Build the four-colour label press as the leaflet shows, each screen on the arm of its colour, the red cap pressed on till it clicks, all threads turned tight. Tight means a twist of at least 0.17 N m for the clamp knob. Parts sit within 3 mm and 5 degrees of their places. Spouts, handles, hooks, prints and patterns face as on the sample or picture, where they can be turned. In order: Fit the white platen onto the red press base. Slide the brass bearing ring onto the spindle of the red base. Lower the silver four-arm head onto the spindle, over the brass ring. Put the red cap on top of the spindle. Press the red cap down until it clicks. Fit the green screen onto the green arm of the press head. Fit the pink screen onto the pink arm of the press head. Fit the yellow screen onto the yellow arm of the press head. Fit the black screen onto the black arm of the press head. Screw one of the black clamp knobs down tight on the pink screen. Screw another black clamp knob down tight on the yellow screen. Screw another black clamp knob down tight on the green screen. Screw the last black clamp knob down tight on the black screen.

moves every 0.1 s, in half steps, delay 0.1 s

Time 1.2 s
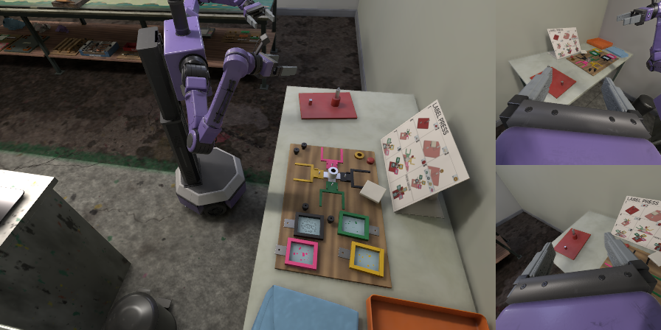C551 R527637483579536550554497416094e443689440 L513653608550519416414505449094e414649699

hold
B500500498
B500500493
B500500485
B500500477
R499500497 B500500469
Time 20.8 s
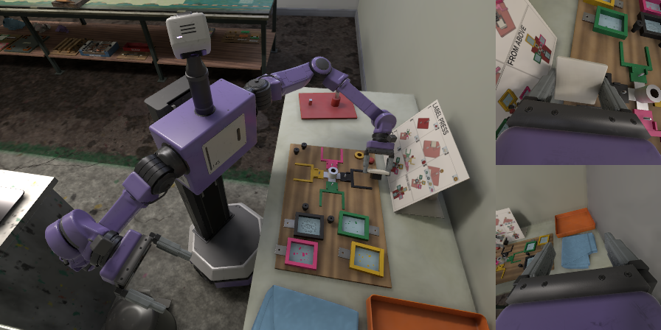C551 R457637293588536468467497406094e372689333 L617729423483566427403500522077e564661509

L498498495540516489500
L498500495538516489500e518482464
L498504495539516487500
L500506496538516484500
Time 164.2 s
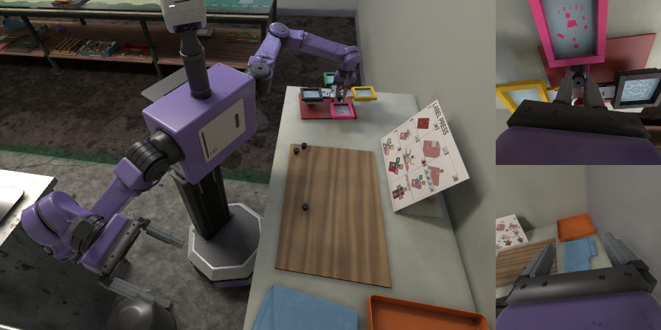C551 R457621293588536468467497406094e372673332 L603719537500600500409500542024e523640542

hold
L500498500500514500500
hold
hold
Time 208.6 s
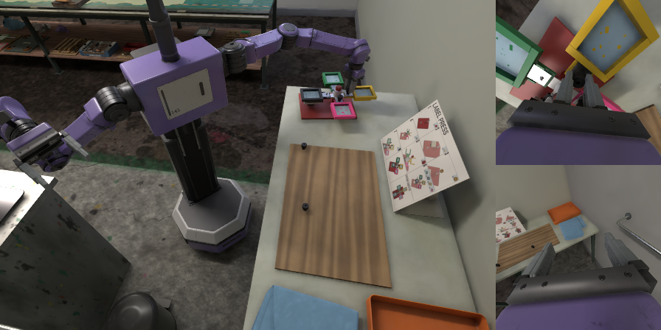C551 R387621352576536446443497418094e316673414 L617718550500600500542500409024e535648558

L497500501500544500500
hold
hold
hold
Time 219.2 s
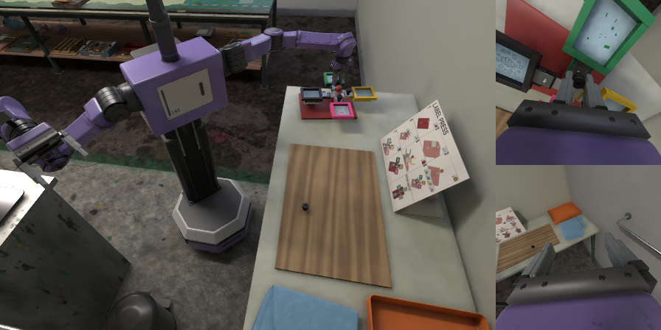C551 R387621352576536446443497418094e316673413 L604717564500600500596500529024e521657571

L500510500
L500510500
hold
hold
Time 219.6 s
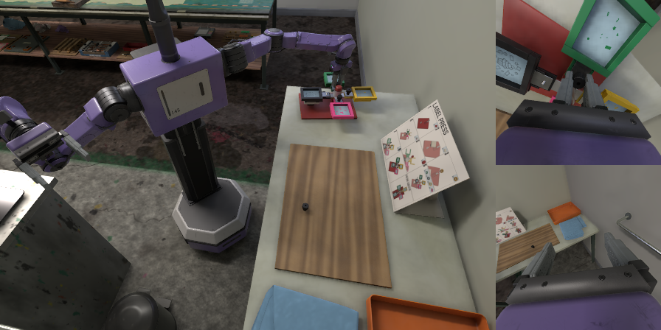C551 R387621352576536446443497418094e316673413 L604719564500600500596500529024e521657570

hold
L500502500502544501500
L500502500502588501500
L500502500500622500500
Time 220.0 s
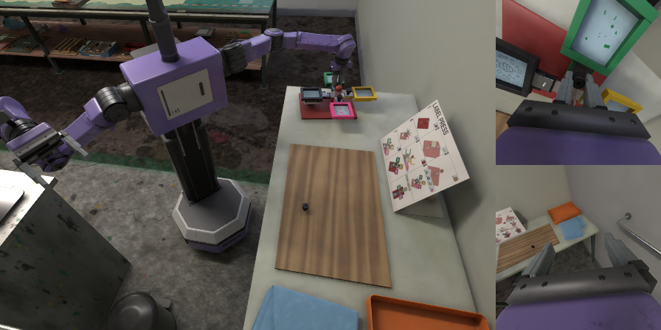C551 R387621352576536446443497418094e316673413 L604719564500600500599500516024e521657570

L500502500500630500500
L500502500500632500500
L500502500500632500500
L500502500500630500500
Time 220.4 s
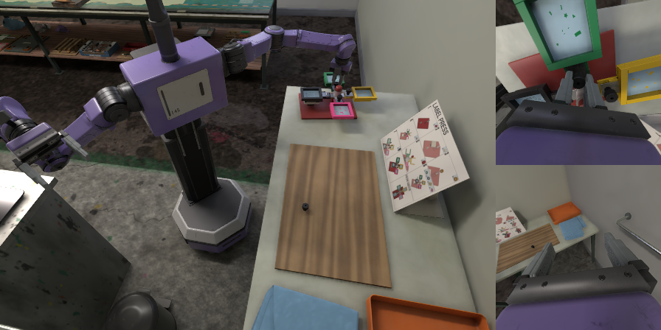C551 R387621352576536446443497418094e316673413 L604719564500600500582500442024e521654571

L500502500500630500500
L500502500500630500500
L500502500500632500500
L500502500500632500500
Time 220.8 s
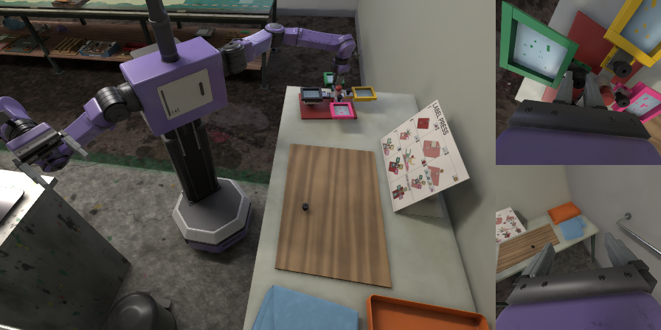C551 R387621352576536446443497418094e316673413 L604719564500600500516500401024e522652571

L500502500500632500500
L500502500500630500500
L500502500500630500500e500482500
L500502500500630500500
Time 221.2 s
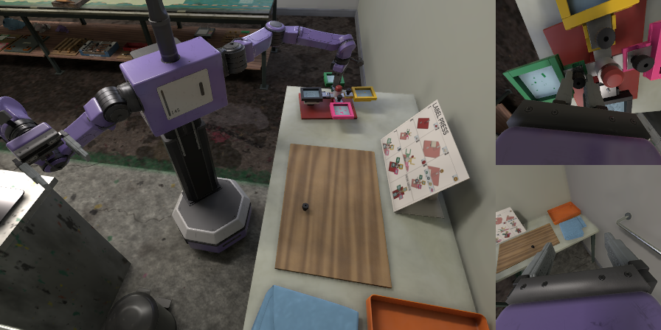C551 R387621352576536446443497418094e316673413 L604719564500600500441500420024e522650571

L501502498500632500500
L501500498500632500500
L501500498500630500500
L500500500500630500500
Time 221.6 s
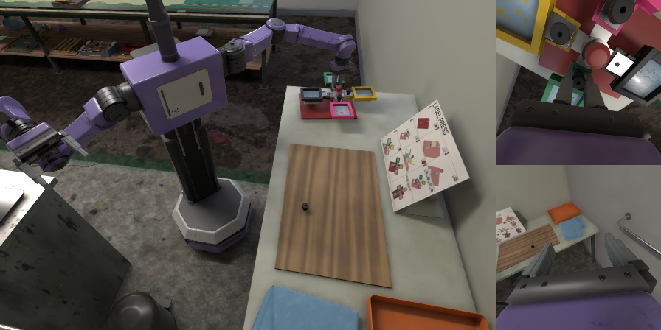C551 R387621352576536446443497418094e316673414 L604719564500600500401500486024e522647570

L498500499500630500500
L498500499500632500500
L498500499500624500500
L500500500500588500500
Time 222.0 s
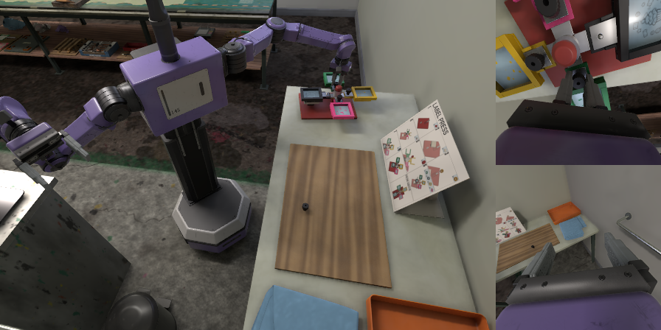C551 R387621352576536446443497418094e316673414 L604719564500600500421500561024e522646571

hold
hold
hold
hold
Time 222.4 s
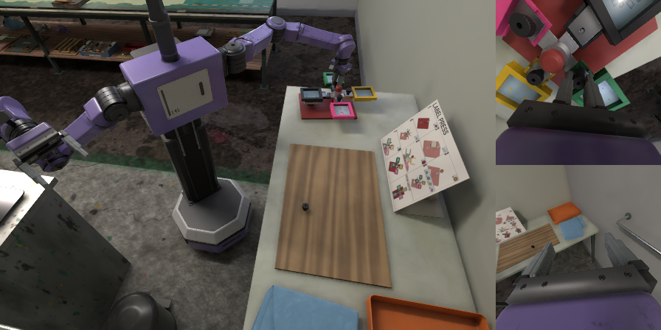C551 R387621352576536446443497418094e316673414 L604719564500600500441500581024e522645570

L500500500500500500510
L500500500500500500507
hold
hold
L500500500500476500500
